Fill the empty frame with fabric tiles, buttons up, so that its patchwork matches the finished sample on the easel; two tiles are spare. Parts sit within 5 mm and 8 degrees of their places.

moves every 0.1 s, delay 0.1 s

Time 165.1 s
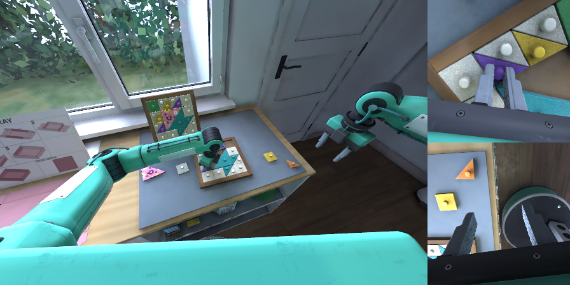C549 R602605332500600500543500410060e659556259 L491653346489599505541500591013e408607317 E498549

hold
L499501499
L499499499500500500510
L499499499500500500507
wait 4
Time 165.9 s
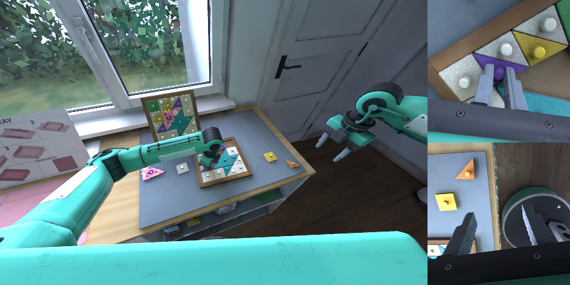C549 R602605332500600500543500410060e659556259 L491653346489599505541500591020e408607316 E498549

L499498500
L499492500
L497486499500500500508
L490483498
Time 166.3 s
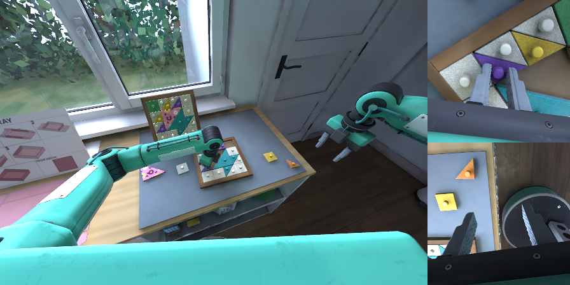C549 R602605332500600500543500410060e659556259 L490650346489599505541500591020e407606317 E498549

L479485497500500499500
L464491496499500498500e465493490
L451497495499500498500e454493482
L443499495499500498500e448493475
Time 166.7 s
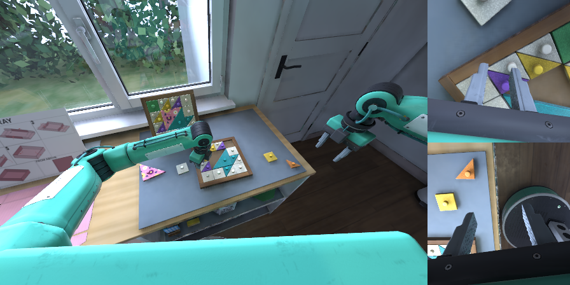C549 R602605332500600500543500410060e659556259 L476646344491600504541500591028e393603312 E498549

L442500494499500497500e448492471
L441500494498500497500
L441500494498500497500
L441500495499500497500
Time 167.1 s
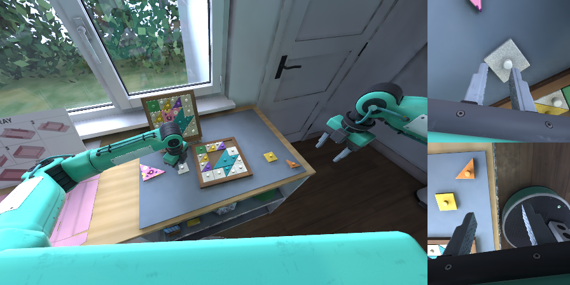C549 R602605332500600500543500410060e659556259 L451647342496600502541499591028e371599298 E498549

L442501495499500498500
L443504494499500498500e463482463
L447506495499500498500
L459507496499500498500
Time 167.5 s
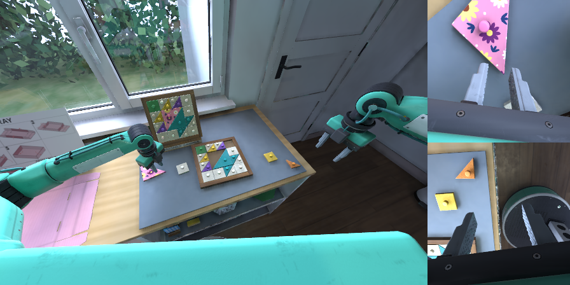C549 R602605332500600500543500410060e659556259 L427648340499600501541499591028e355592281 E498549

L472507497
L486505498
hold
hold
